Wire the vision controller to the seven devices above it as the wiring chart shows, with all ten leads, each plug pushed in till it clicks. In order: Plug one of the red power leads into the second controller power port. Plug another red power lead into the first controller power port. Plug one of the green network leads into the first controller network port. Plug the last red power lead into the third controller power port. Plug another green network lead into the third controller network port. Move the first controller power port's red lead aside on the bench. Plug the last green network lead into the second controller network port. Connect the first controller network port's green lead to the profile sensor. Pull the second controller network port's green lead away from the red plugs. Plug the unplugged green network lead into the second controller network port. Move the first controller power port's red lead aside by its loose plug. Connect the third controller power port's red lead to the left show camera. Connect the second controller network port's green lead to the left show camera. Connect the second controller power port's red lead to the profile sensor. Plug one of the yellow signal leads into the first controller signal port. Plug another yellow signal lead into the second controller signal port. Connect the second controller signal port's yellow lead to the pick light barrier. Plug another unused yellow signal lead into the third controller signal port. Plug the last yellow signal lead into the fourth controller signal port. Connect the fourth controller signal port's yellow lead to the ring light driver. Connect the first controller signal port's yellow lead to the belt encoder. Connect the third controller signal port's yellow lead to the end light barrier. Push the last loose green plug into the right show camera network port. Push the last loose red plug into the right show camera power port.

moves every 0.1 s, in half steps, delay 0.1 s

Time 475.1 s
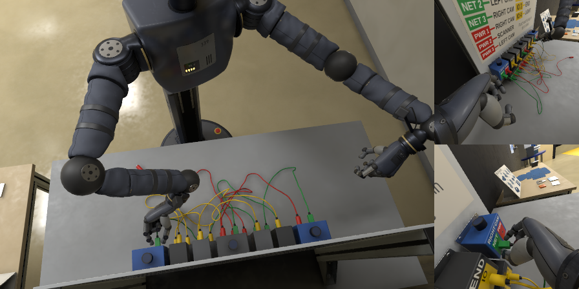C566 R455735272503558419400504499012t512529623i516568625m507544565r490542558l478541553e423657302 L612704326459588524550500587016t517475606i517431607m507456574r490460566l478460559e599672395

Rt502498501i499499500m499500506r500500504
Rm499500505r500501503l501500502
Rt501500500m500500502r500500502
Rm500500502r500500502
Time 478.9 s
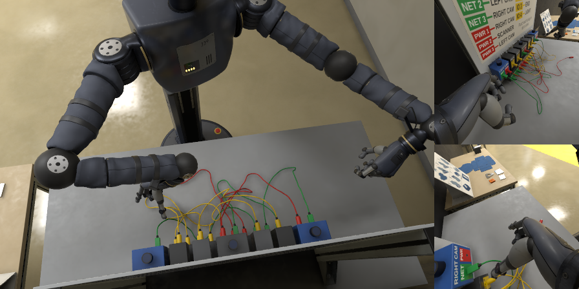C566 R448726297485574434417526549072t515488623i515606624m506543574r490540566l478540559e411651304 L612704326459588524550500587016t517475606i517431607m507456574r490460566l478460559e599672395

R495504514501506502500t500512502i500488502
R491510529503514500500t500513501i500489501
R489514535504524499500t500512500i500487495
R488516534506532498500i500488490
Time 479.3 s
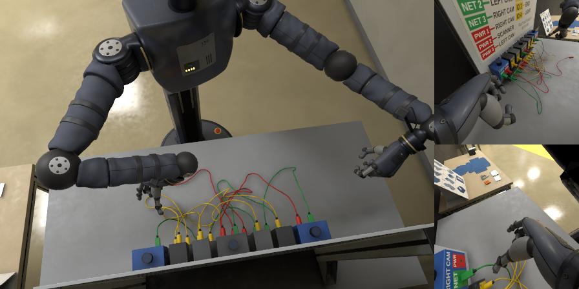C566 R446728302478575438423525558051t515501626i515591624m506543574r490540566l478540559e411654304 L612704326459588524550500587016t517475606i517431607m507456574r490460566l478460559e599672395

R488518531506536498500t500502498i501487483
R488518531505538496500t500500497i501489487
R485520531506538498500t500506493i501490493
R484522532508536497500t500511485i501490499
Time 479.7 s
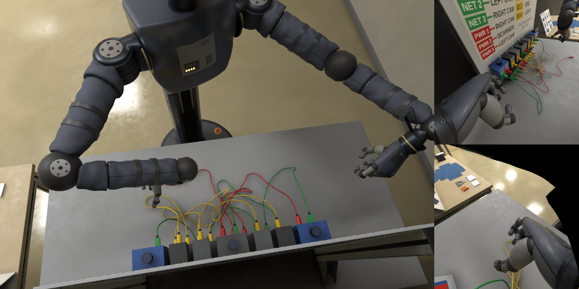C566 R444731308465578448440524576040t516505624i516576608m506543574r490540566l478540559e410656305 L612704326459588524550500587016t517475606i517431607m507456574r490460566l478460559e599672395

R484524532508536497500t500510484i501495500
R482526530508536497500t501509489i501495500e483512507
R481528531509536499500t501509496
R479530533510536497500t501510499i500498500
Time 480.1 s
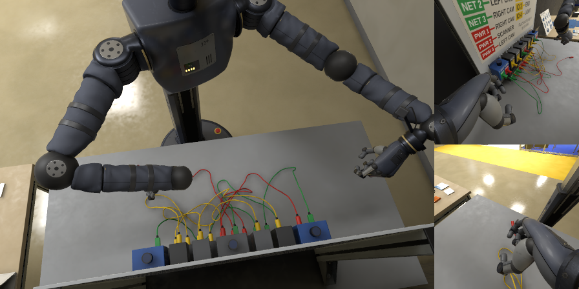C566 R440737316454581464464520591022t516518607i517568608m506543574r490540566l478540559e406660306 L612704326459588524550500587016t517475606i517431607m507456574r490460566l478460559e599673395

R479532533509536496500t500503498i501495498m500500499
R478532531509534496500t500499500i499500500m500501500
R478532531511534495500t500501500m500501500
R480532530510536493500t500503501i499502501m500500501
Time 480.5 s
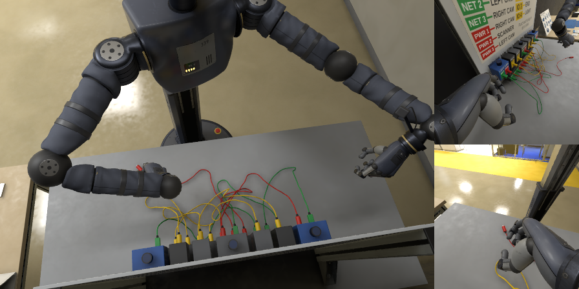C566 R434745325448585486493512599016t517524607i517566608m506544574r490540566l478540559e397664310 L612704326459588524550500587016t517475606i517431607m507456574r490460566l478460559e599673395

R483532527507536492500t500503499i500497499m500499500
R482530526507536492500t501509497i502491496m500500497r500500498l501500498
R483530525507536492500t501501500i500501500m500500499r500500501l501499501
R484530522505536494500m500500501r500500501
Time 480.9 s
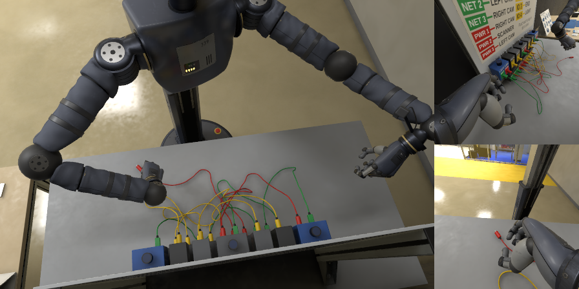C566 R431751331451587503518507598007t517530605i518561606m506544572r490540565l479540558e390666314 L612704326459588524550500587016t517475606i517431607m507456574r490460566l478460559e599673395

R484528522504536492500
R485528521501536492500e466496525
R485528521502536493500
R485530521502534493500
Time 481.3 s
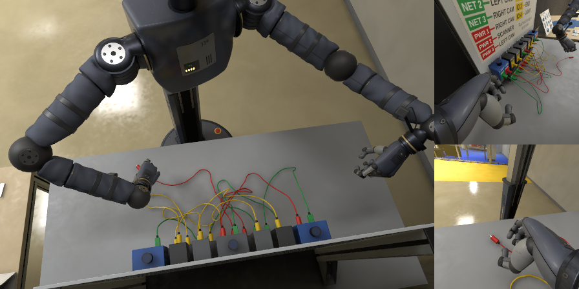C566 R428758336459589518545503589012t518527606i517567608m506543574r490540566l479539560e382667320 L612703326459588524550500587016t517475606i517431607m507456574r490460566l478460559e599672395

R485538523502528493500
R485544523501522494500
R488538521
R493528515
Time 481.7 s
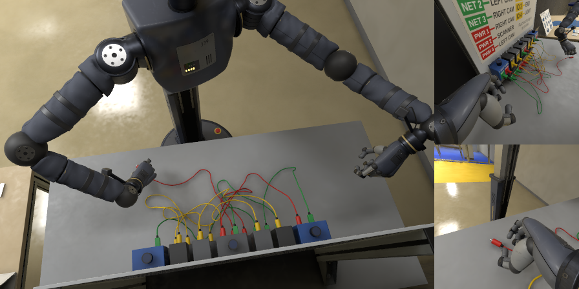C566 R425767342466590526562500579013t518527607i517567608m506543574r490540566l479539560e377669324 L612704326459588524550500587016t517475606i517431607m507456574r490460566l478460559e599672395

R498516507
R500506503500500500500
hold
hold
R493510515
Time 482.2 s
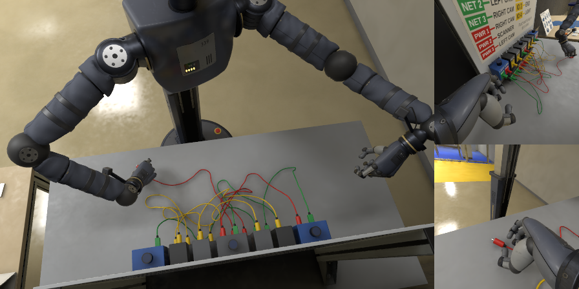C566 R424770343466590526562500579013t518527607i517567608m506543574r490540566l479539560e378670324 L612704326459588524550500587016t517475606i517431607m507456574r490460566l478460559e599672395

R489522525499502498500
R491530521
R495532511
R498528504
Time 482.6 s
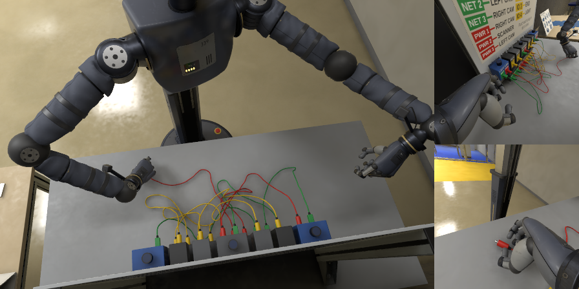C566 R423775347467591526562500578013t518527607i517567608m506543574r490540566l479539560e378672324 L612704326459588524550500587016t517475606i517431607m507456574r490460566l478460559e599672395

R498520501
R500510500
hold
hold
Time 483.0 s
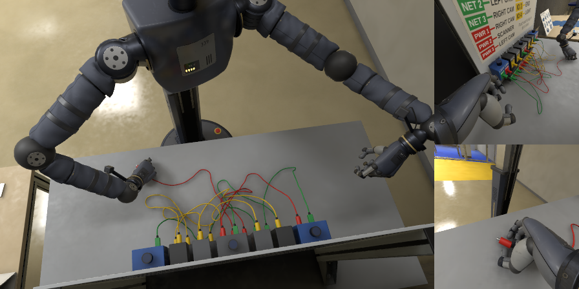C566 R422779347467591526562500578012t518527606i517567608m506543574r490540566l479539560e379674324 L612704326459588524550500587016t517475606i517431607m507456574r490460566l478460559e599672395

Rt500505500i501495500
hold
Ri500495500
Ri500495500
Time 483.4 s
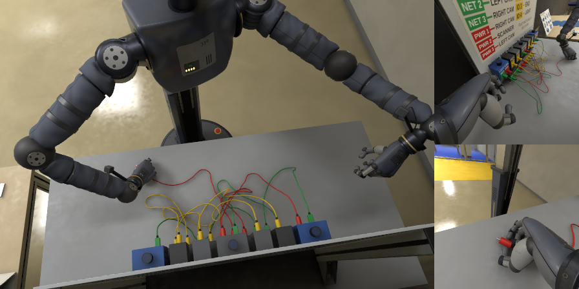C566 R422779347467591526562500578006t518531606i518562608m506543574r490540566l479539560e379674324 L612704326459588524550500587016t517475606i517431607m507456574r490460566l478460559e599672395

Ri500495500
Rt500498500i500499500
Rt500503498i501497498m500500499r500500499l500501499
Rt501508495i502493495m500500497r500500497l500500497
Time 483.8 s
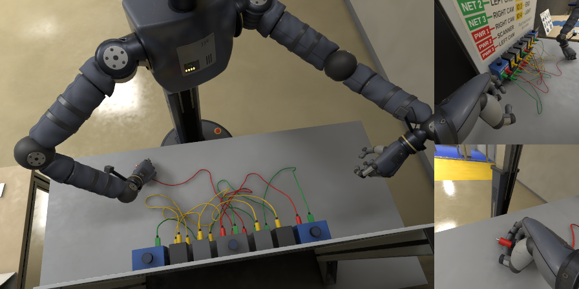C566 R422778347467591526562500578006t518531607i518560608m506543574r490540566l479539560e379674324 L612704326459588524550500587016t517475606i517431607m507456574r490460566l478460559e599672395

Rt501511494i502490494l501500497
Rt501511495i502488494m500500497r500500497l501500497
R501496502m500500497r500500497l501501497
R501488502m500500497r500500497
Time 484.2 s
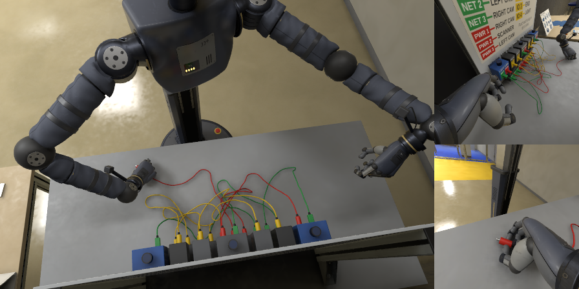C566 R422778347467591526562500578002t518534605i519558607m506543570r490540563l479539556e379674324 L612704326459588524550500587016t517475606i517431607m507456574r490460566l478460559e599672395

R500480500m500500497r500500497l500500498
R499470498m500500497r500501497l500500498
R500460500
R500452500t501510495m500500497r500501498l500501498
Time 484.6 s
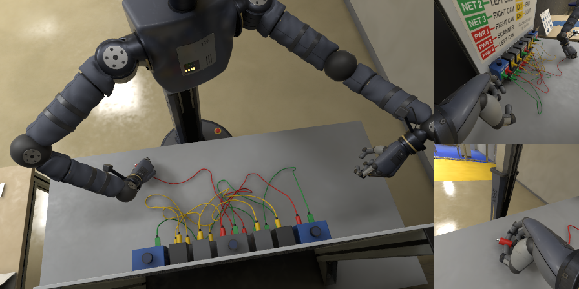C566 R422774347467591526562500578002t518534605i519558607m506543567r490540559l479540554e377672325 L612704326459588524550500587016t517475606i517431607m507456574r490460566l478460559e599672395

R500460500
R500482500m500501498r500501498
R500496500
R500500500m500501499l500501499e505496494
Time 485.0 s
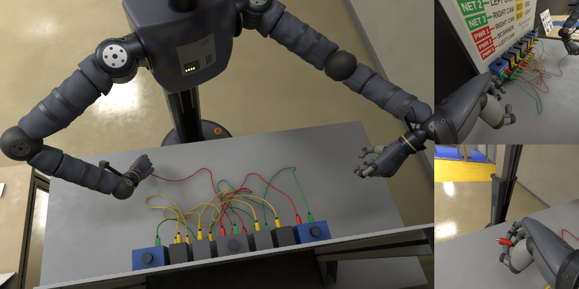C566 R422767347468591526562500578002t518534605i519559607m506544564r490541557l479541552e373668328 L612704326459588524550500587016t517475606i517431607m507456574r490460566l478460559e599672395

Rm500501499r499501499
hold
hold
hold
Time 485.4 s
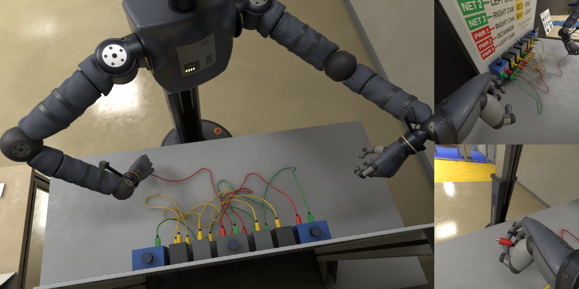C566 R422767347467591526562500578003t518534605i519559607m506545563r490542556l478542551e374667327 L612704326459588524550500587016t517475606i517431607m507456574r490460566l478460559e599673395

hold
Re496510508
Re489514515
Re489514515
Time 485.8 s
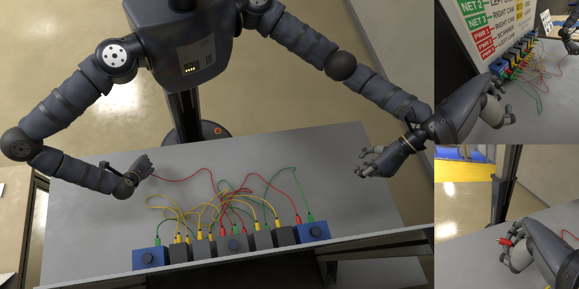C566 R423767347467591526562500578003t518534605i519559607m506545563r490542556l478542551e373669329 L612704326459588524550500587016t517475606i517431607m507456574r490460566l478460559e599672395

Re491514514
Re491514514
Re492518516
Re492516516
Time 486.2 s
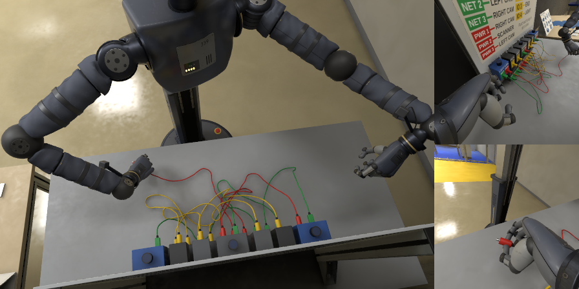C566 R422767347467591526562500578003t518534605i519559607m506545563r490542556l478542551e371671331 L612704326459588524550500587016t517475606i517431607m507456574r490460566l478460559e599672395

Re493516515
Re493516515
Re493516515
Re493516515
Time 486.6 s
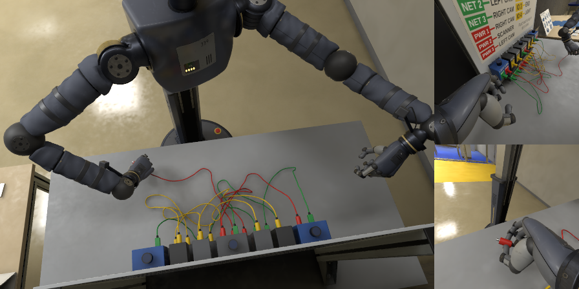C566 R422767347467591526562500578003t518534605i519559607m506545563r490542556l478542551e369675335 L612704326459588524550500587016t517475606i517431607m507456574r490460566l478460559e599672395

Re493514515
Re493516518
Re494520519
Re494524522
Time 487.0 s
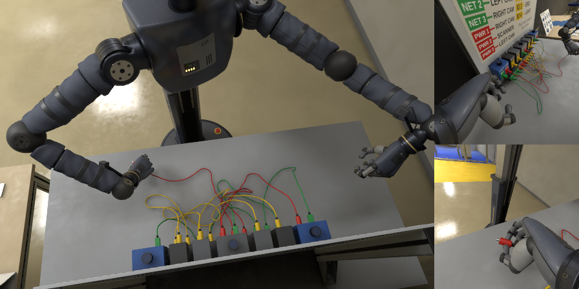C566 R422767347467591526562500578003t518534605i519559607m506545563r490542556l478542551e368679339 L612704326459588524550500587016t517475606i517431607m507456574r490460566l478460559e599672395

Re495526524
Re496528525
Re497530527
Re497532530
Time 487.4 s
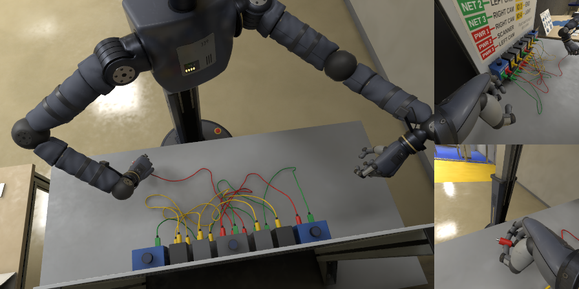C566 R422767347467591526562500578003t518534605i519559607m506545563r490542556l478542551e366685345 L612704326459588524550500587016t517475606i517431607m507456574r490460566l478460559e599672395

Re499536533
R501500502e501542539
Re506546542
Re509548546
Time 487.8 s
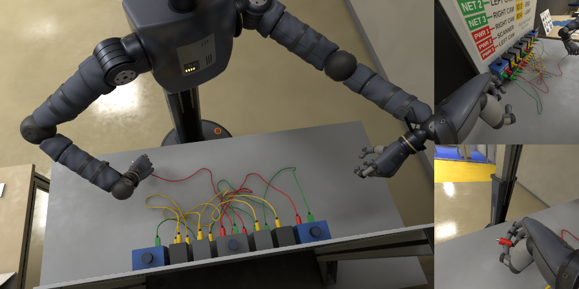C566 R422767347468591526562500578003t518534605i519559607m506545563r490542556l478542551e366694353 L612704326459588524550500587016t517475606i517431607m507456574r490460566l478460559e599672395

R500488497500502500500
R500472493504508499500
R499462486509518496500
R497460485511528492500
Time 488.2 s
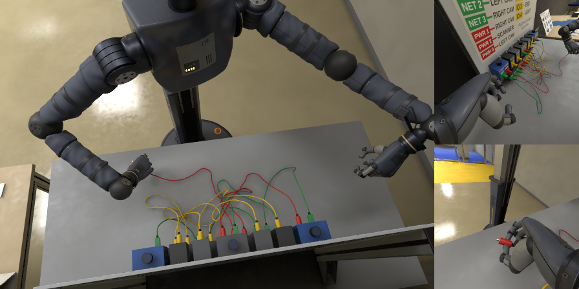C566 R422762346470591530566497575003t518534605i519559607m506545563r490542556l478542551e365694356 L612704326459588524550500587016t517475606i517431607m507456574r490460566l478460559e599672395

R496464488513532491500
R496470491515534489500
R496472491513534488500
R496470491509534489500e484494539
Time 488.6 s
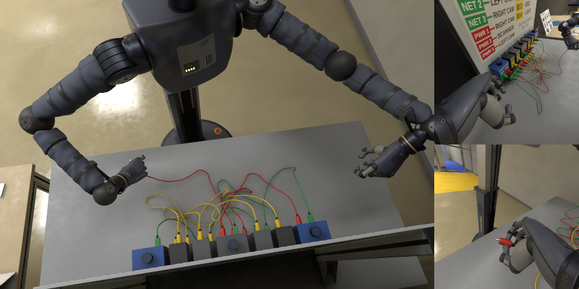C566 R422756344484589543580487559003t518534605i519559607m506545563r490542556l478542551e362689358 L612704326459588524550500587016t517475606i517431607m507456574r490460566l478460559e599672395

R496470491506536488500e488506551
R497470492506536488500
R497470492505536489500
R497470492501536492500
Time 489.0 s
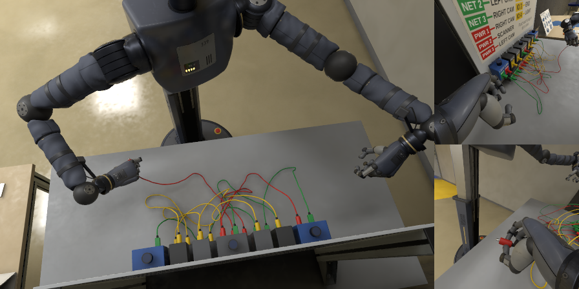C566 R422748342507587550592475531003t518534605i519559607m506545563r490542556l478542551e358689371 L612704326459588524550500587016t517475606i517431607m507456574r490460566l478460559e599672395

R497468492500536493500
R499466491498536497500
R500466490496536501500e505514568
R500466490495536504500e519532573
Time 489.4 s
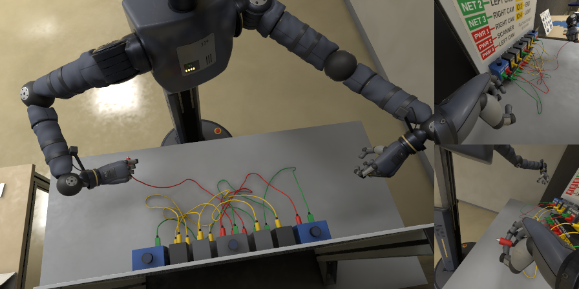C566 R422741340524587544596471505003t518534605i519559607m506545563r490542556l478542551e358691386 L612704326459588524550500587016t517475606i517431607m507456574r490460566l478460559e599672395

R502466489495536506500e526540570
R503466488493536510500e525532558
R505470484493534515500e525528544
R507472482497532520500e516516528
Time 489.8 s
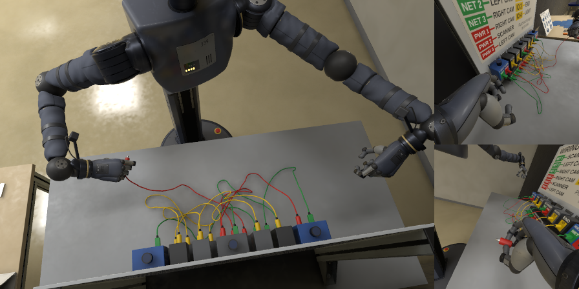C566 R423733336529590532595477479003t518534605i519559608m506545563r490542556l478542551e364698399 L612704326459588524550500587016t517475606i517431607m507456574r490460566l478460559e599672395

R509474481500532520500e504502512
R509476479501530522500e506510501
R511478477504530522500e505512486
R511480475505530524500e494498475
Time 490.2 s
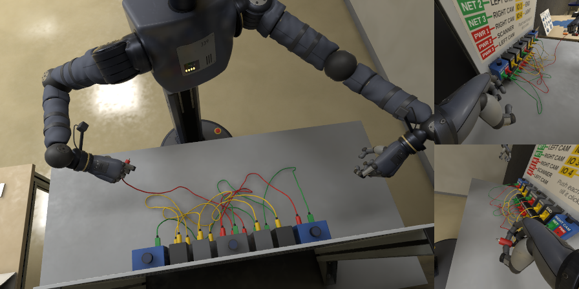C566 R424728332522594526591490460003t518534605i519559608m506545563r490542556l478542551e365699400 L612704326459588524550500587016t517475606i517431607m507456574r490460566l478460559e599672395

R511484475508528524500
R513486473509526523500
R512490472512526523500
R512492472514528522500
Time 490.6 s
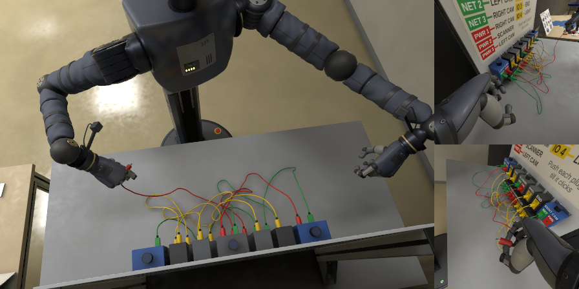C566 R427725327511595528580508441003t518534605i519559608m506545563r490542556l478542551e362697392 L612704326459588524550500587016t517475606i517431607m507456574r490460566l478460559e599672395

R512494472517528520500
R512496472517528517500
R510498470517530517500
R510498470519530516500
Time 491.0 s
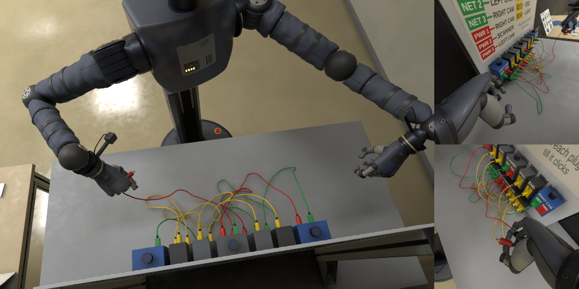C566 R429723320503592540561530427003t518534605i519559608m506545563r490542556l478542551e358688372 L612704326459588524550500587016t517475606i517431607m507456574r490460566l478460559e599672395

R512498472519530513500
R510500473520530510500
R507502472520530507500
R507502472519532506500
